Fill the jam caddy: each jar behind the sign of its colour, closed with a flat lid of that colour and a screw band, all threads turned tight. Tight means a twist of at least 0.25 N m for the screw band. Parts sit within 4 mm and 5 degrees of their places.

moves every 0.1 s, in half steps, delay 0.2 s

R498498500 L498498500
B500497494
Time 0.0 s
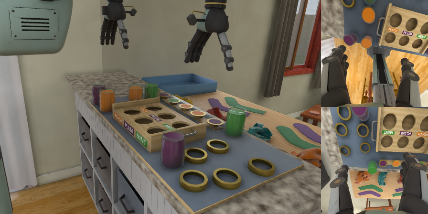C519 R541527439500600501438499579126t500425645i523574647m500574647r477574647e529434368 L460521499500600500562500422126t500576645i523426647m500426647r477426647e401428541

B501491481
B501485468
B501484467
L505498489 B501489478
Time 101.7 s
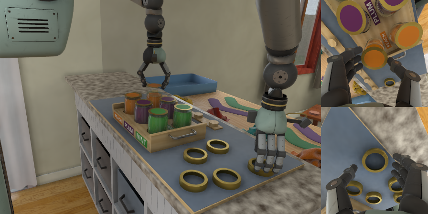C519 R577586401500600501485501401086t500448645i523551646m500551647r477550647e538474350 L499560494503600500400503505062t500540645i523464647m500461647r477464646e442460535

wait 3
L496510499
L496522499
L498528502
L500524502500500500500
L498518500
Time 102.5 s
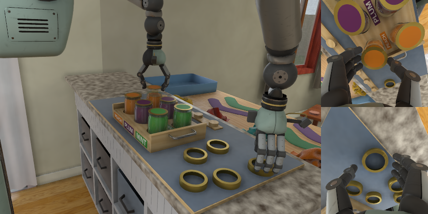C519 R577586401500600501485501401086t500448645i523551646m500551647r477550647e538474350 L499563494503600500400503505062t500540645i523464647m500461647r477464646e443462535

L496510499
hold
hold
hold
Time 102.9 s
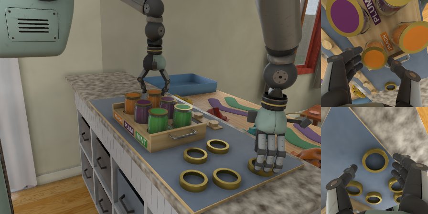C519 R577586401500600501485501401086t500448645i523551646m500551647r477550647e538474350 L499567494502600500400502505061t500540645i523464647m500461647r477464646e444464535

R498514498t500506500i500496501m500498500r500497500 L498500502t500499500m500502500
R500528498t500509500i500492501m500494500r500493500 L498502502t500501500m500501500
R498526498t500512500i500489500m500491500r500490500 Li500499500m500499500r500499500
R498512500i500489500m500489500r500489500 L496498499t500501500
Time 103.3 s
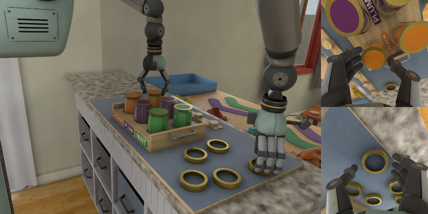C519 R577589400500600501485501401080t500452645i523547647m500549647r477548647e538475351 L499567494502600500400502505062t500540645i523464647m500460647r477464646e444464535

Ri500489500m500489500r500489500 L496488499t500501500i500498500m500498500r500498500
Rt500492500i500489500m500501500r500489500 L495474503t500502500i500498500m500498500r500498500
Rt500501500i500499500m500498500r500499500 L493454515500498500500t500505500i500494500m500495500r500494500
Rt500512498i500499499m500495499r500499499 L488440528t500508500i500490500m500492500r500490500e475460511
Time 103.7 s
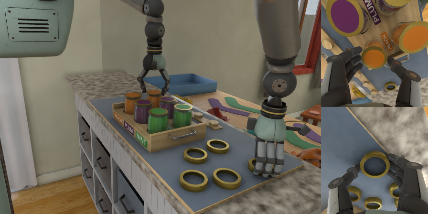C519 R577591400500600501485501401069t500457645i523537647m500543647r477537647e538476351 L499566494502600500400502505064t500541645i523463647m500459647r477463646e444464535

Rt500521497i500498499m500490499r500498499 L476446554500496500500t500511500i500488500m500490500r500488500
Rt500518498i500495499m500491499r500496499 L467462577500494502500t500508500m500493500
Rt500520496i500488498m500484498r500488498 L463496586500494502500m500497500
R498496502i500487498 L462522588502494500500
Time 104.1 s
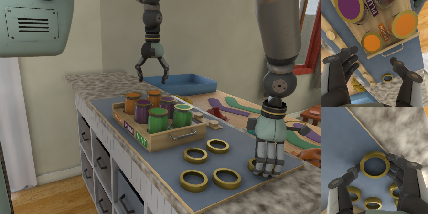C519 R577591400500600501485501401067t500459645i523537647m500543647r477537646e538476351 L495554505502600500400502502083t500550645i523451647m500449647r477451646e433456540

R498488502 L462538588500494500500e451516528
R495474505498498500500t500520497i500489499r500489499 L465540586500494502500e458520524
R482456515500488500500 L465542583500494500500e461522520
R469442528500476500500 L464546582502494500500e463526519
